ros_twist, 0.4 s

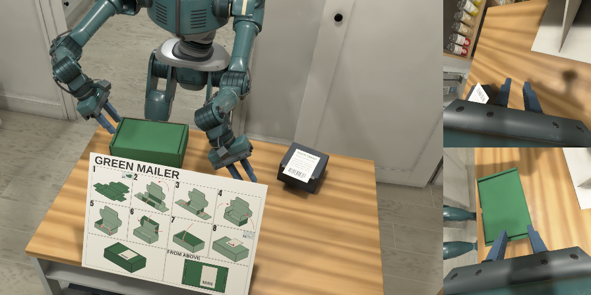R 548 -92 1005, -4 52 -85, 100 6 -1, 42. L 660 329 989, 23 59 -77, 13 -80 -58, 26. Base. Camera 1468 366 1895, -71 -10 -70, -19 98 5

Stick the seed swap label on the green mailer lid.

right_twist: {linear: {x: 0.000, y: 0.000, z: 0.000}, angular: {x: 0.00, y: 0.00, z: 0.00}}
right_gripper: {position: 0.042}
left_twist: {linear: {x: -0.077, y: 0.083, z: 0.010}, angular: {x: 0.57, y: 0.23, z: 0.24}}
left_gripper: {position: 0.026}
cmd_vel: {linear: {x: 0.000, y: 0.000}, angular: {z: 0.000}}
